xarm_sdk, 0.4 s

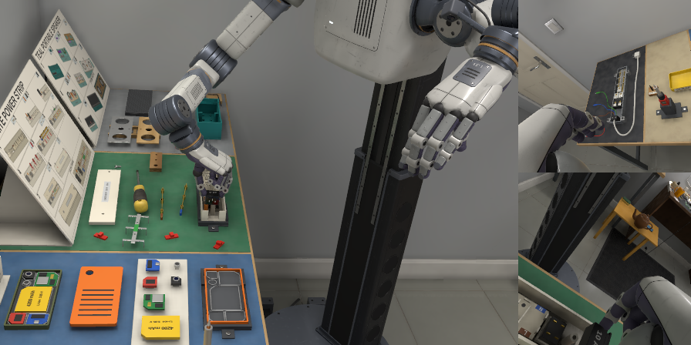R 383 -111 82, 1 -1 -100, -83 56 -2, 14, tips 15 27 124, 15 68 125, 6 45 63, -10 43 56, -22 42 51. L 429 456 466, 0 0 -100, -100 0 0, 96, tips 15 12 123, 21 -106 124, 4 -106 125, -13 -107 122, -28 -104 102. Base. Camera 1131 881 846, -58 -65 -49, -78 62 10
right.set_servo_cartesian([382.7, -111.3, 82.1, -179.1, -0.2, -124.1])
right.set_gripper_position(126)
right.move_thumb(14.9, 27.3, 123.9)
right.move_index(14.7, 68.3, 125.1)
right.move_middle(6.3, 44.7, 62.9)
right.move_ring(-10.0, 43.0, 55.9)
right.move_little(-21.8, 41.7, 50.6)
left.set_servo_cartesian([428.6, 455.5, 465.8, 180.0, 0.0, -90.1])
left.set_gripper_position(850)
left.move_thumb(15.0, 12.0, 123.1)
left.move_index(21.1, -105.6, 124.2)
left.move_middle(4.0, -106.2, 125.3)
left.move_ring(-12.6, -106.9, 121.5)
left.move_little(-28.2, -104.4, 102.2)
base.move(0.0, 0.0, 0.0)

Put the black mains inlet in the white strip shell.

right.set_servo_cartesian([382.5, -101.9, 75.0, -179.2, 0.0, -123.4])
right.set_gripper_position(3)
right.move_thumb(16.5, 48.1, 117.0)
right.move_index(18.1, 47.1, 118.7)
right.move_middle(6.3, 44.7, 62.8)
right.move_ring(-10.1, 43.2, 55.7)
right.move_little(-21.4, 41.7, 50.5)
left.set_servo_cartesian([428.4, 455.0, 466.1, 180.0, 0.0, -90.1])
base.move(0.0, 0.1, 0.0)
